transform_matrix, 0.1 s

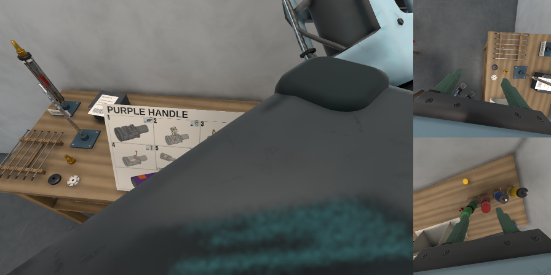R 209 -631 372, 10 -12 -99, -78 -63 -1, 62. L 602 263 325, 17 12 -98, 56 -83 0, 90. Base. Head -40 54. Camera 90 -47 658, 45 -38 -81, -64 -77 0
right matrix: 0.618 -0.779 0.102 0.209 -0.770 -0.627 -0.119 -0.631 0.157 -0.005 -0.988 0.372; gripper: 0.062
left matrix: 0.810 0.563 0.167 0.602 0.550 -0.827 0.119 0.263 0.205 -0.005 -0.979 0.325; gripper: 0.090
base: 0.000 0.000 0.000
head: -0.697 0.944

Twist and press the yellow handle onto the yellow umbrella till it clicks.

right matrix: 0.739 -0.665 0.106 0.216 -0.659 -0.747 -0.091 -0.633 0.140 -0.003 -0.990 0.377
left matrix: 0.810 0.562 0.167 0.602 0.550 -0.827 0.119 0.263 0.205 -0.005 -0.979 0.324
